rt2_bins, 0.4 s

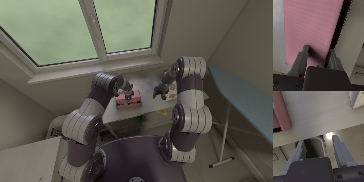R 453 -256 181, 12 7 -99, -1 -100 -7, 60. L 509 -9 129, 24 1 -97, -97 0 -24, 42. Base. Camera 17 -12 841, 61 -9 -78, -14 -99 0

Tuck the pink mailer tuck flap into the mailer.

0 128 128 128 128 128 128 93 128 128 123 128 121 126 152 128 128 128
